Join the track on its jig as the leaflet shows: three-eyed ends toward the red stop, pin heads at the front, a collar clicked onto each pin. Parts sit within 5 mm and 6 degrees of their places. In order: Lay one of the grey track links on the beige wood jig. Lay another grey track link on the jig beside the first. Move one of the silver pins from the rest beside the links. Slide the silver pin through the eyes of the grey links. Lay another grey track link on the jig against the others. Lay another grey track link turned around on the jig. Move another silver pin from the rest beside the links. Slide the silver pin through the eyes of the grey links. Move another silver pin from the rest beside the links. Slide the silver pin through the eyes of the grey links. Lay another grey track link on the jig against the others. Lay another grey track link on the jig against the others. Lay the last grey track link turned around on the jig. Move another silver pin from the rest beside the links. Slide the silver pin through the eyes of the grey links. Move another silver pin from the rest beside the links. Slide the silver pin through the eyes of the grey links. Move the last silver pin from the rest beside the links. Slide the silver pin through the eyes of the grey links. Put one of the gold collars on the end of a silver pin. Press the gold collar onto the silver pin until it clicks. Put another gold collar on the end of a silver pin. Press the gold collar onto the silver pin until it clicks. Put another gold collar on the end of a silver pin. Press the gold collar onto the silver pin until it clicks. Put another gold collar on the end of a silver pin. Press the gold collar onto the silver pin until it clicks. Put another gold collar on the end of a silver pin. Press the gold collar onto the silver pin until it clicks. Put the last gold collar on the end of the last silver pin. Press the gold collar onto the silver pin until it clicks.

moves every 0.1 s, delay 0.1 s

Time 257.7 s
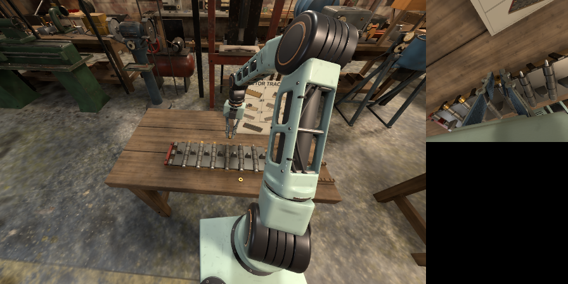C550 R522643382496598482597500477017e542526323

R492501498489488502500
R494503498491490501500
R496505498494493500500
R498504499497497500500
hold
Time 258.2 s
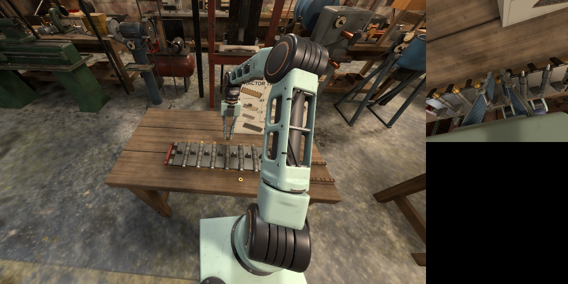C550 R519644381498594467600500492017e541534331

hold
R500499494496500500500
R499500488491500501500
R499503489491500501500
R499506492494500500500
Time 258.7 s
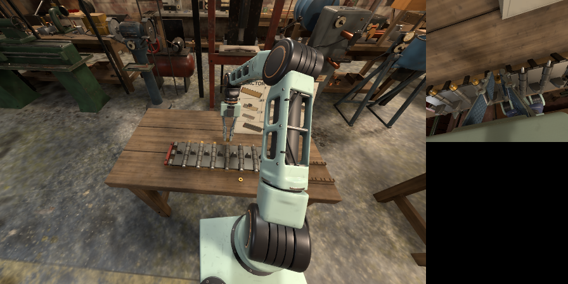C550 R519644378497591459600500492017e541537333

R500510496497500500500
R500512499
R500508500
hold
hold
R501501503505500500500
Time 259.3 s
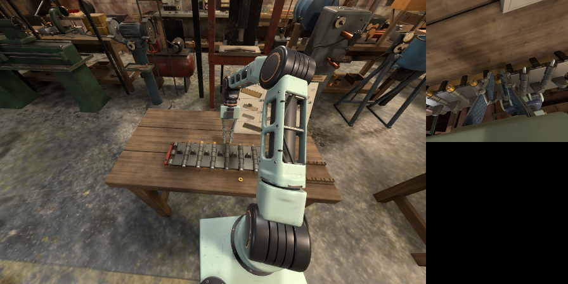C550 R519647377497589455600500492017e541540336

R501498507509500499500
R502499512512500499500
R501501513513500499500
R501504507511500499500
R500505499507500499500
